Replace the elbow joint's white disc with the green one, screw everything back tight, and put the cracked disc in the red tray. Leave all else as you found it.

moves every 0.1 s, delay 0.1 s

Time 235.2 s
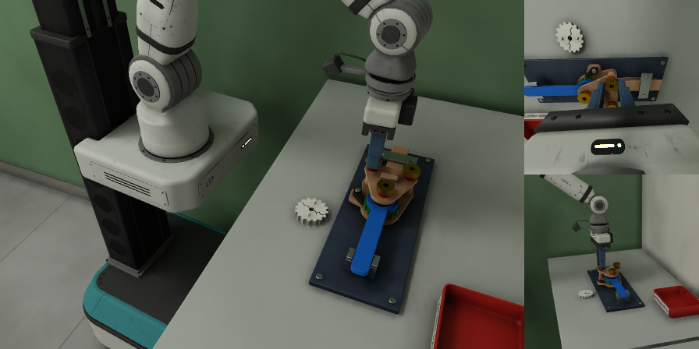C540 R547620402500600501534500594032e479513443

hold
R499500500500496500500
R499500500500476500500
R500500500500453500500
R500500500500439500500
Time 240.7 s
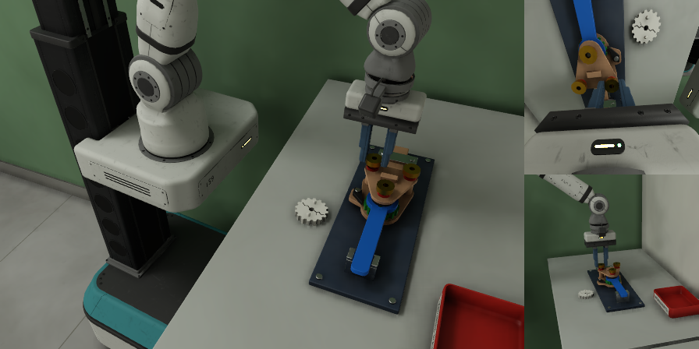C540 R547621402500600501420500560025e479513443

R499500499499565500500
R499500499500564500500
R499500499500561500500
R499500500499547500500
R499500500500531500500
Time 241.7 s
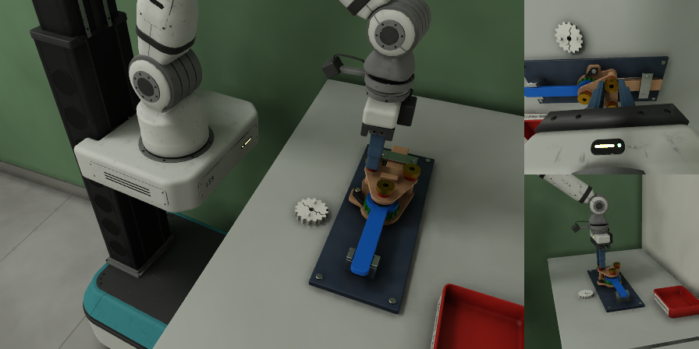C540 R547621402500600500535500594025e479513443

hold
hold
R500500500500495500500
R500500500500475500500
R500500500500452500500
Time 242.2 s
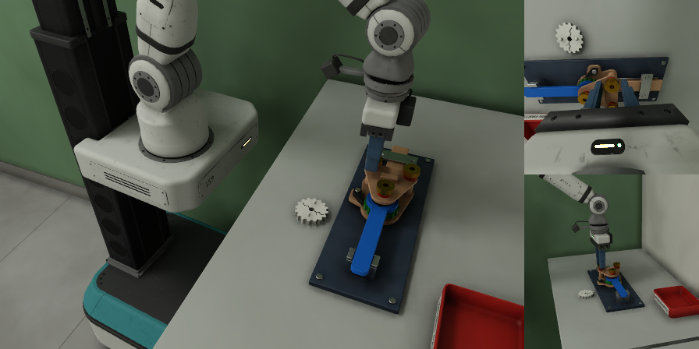C540 R547621402500600500533500594034e479513443

R500499500500439501500
R500499500500436500500
R500500500500435500500
R500500500500435500500
R500500500500435500500
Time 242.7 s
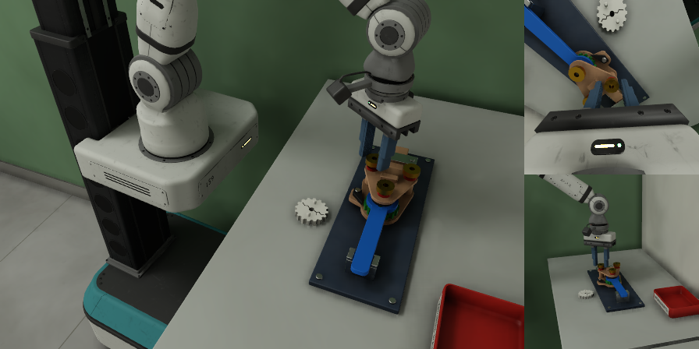C540 R547621402500600500432500573034e479513443

R500500500500436500500
R500500500500436500500
R500500500500436500500
R500500500500435500500
R500499500500435500500
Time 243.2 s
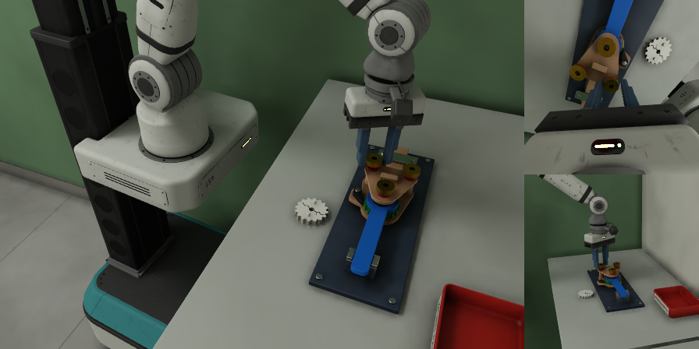C540 R547621402500600500402500482034e479513443

R500499500500436500500
R500500500500436500500
R500500500499436500500
R500500500499435500500
R500499500500435501500
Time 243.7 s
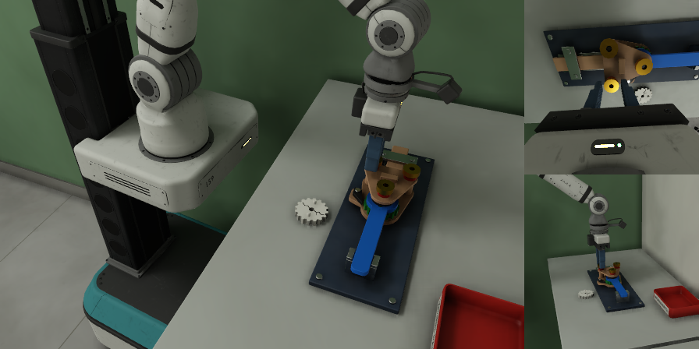C540 R547621402500600500473500404034e479513443

R500500500500436501500
R500500500500436500500
R499500500500436500500
R500500500500435500500
R500500500500435500500
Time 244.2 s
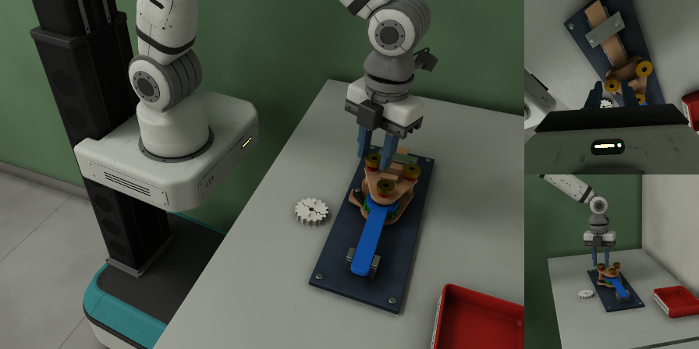C540 R547621402500600500575500433034e479513443

R500500500500435500500
R500499500500439500500
R500500500500453500500
R500500500500470500466
R500500500500486500500
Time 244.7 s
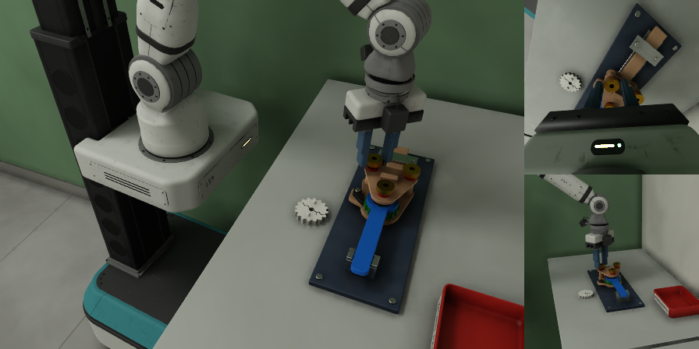C540 R547621402500600500594500535034e479513443

hold
hold
hold
hold
R499500500500504500500
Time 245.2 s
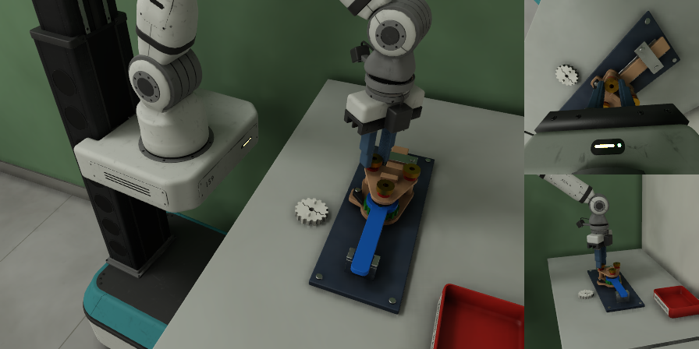C540 R547621402500600500591500542025e479513443

R499500500500525500500
R499500500500548500500
R499500500500561500500
R499500500500564500500
R499500500500565500500
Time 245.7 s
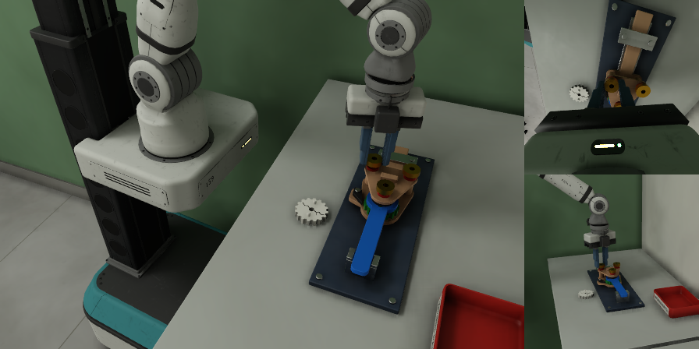C540 R547621402500600501595500468025e479513443

R500500500500565500500
R500500500500564500500
R500500500499564500500
R500500500499564500500
R500500500500565500500
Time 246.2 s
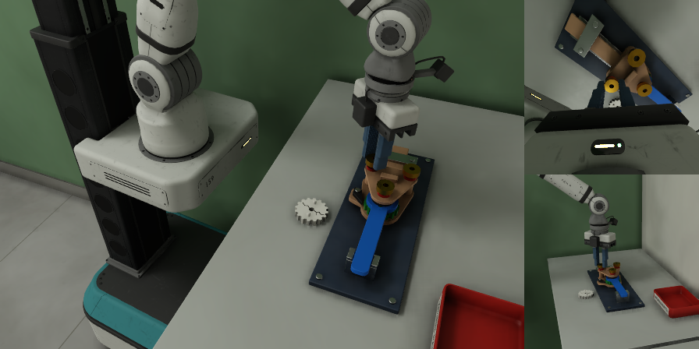C540 R547621402500600500524500403025e479513443

R500500500500565499500
R500500500499565500500
R500500500500564500500
R500500499500564500500
R500500499500564500500
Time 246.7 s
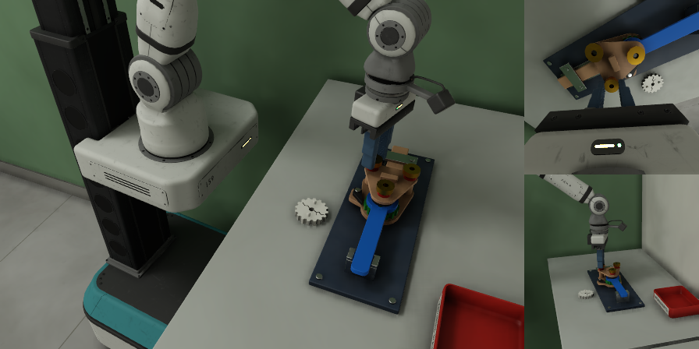C540 R547621402500600500416500445025e479513443

R500500499500565500500
R500500499500565500500
R499500499500565500500
R499500499499564500500
R499500499499564500500
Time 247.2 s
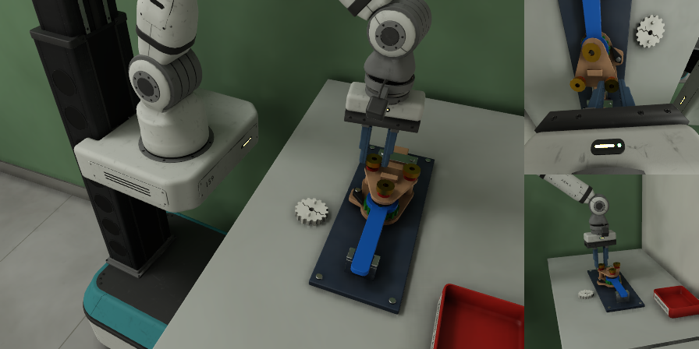C540 R547621402500600501409500541025e479513443

R499500499500565500500
R499500499500565500500
R499500499500565500500
R499500499500562500500
R499500500499547500500
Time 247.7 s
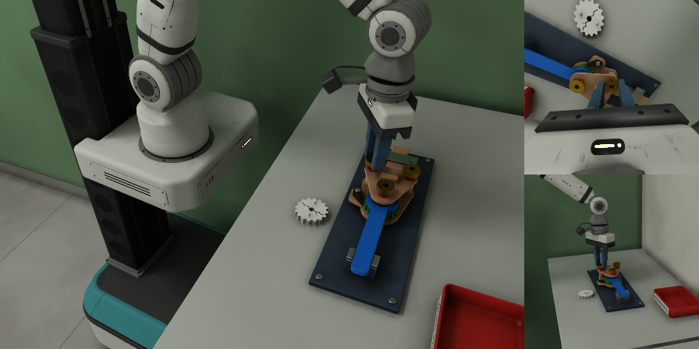C540 R547622402500600501497499600025e479513443

R499500500499530500500
R499500500500514500500
hold
hold
R499500500500500500510
R499500500500500500509
